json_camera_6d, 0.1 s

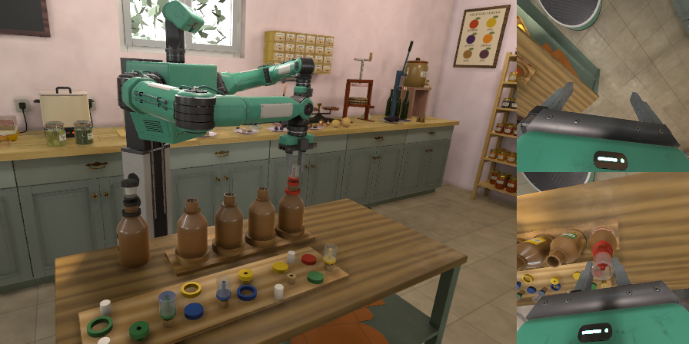R 122 -7 1143, -4 95 30, 85 -13 52, 36. L 196 -275 1573, -4 95 30, 41 -25 87, 110. Base. Camera 578, 4 -95 -30
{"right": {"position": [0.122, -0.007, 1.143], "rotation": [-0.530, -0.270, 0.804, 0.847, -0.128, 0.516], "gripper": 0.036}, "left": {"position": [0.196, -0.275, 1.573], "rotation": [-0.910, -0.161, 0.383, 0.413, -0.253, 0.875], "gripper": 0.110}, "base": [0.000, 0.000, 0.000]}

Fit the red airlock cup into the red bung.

{"right": {"position": [0.122, -0.003, 1.144], "rotation": [-0.530, -0.273, 0.803, 0.847, -0.128, 0.516], "gripper": 0.026}, "left": {"position": [0.198, -0.275, 1.572], "rotation": [-0.910, -0.161, 0.383, 0.413, -0.254, 0.875], "gripper": 0.110}, "base": [0.000, 0.000, 0.000]}
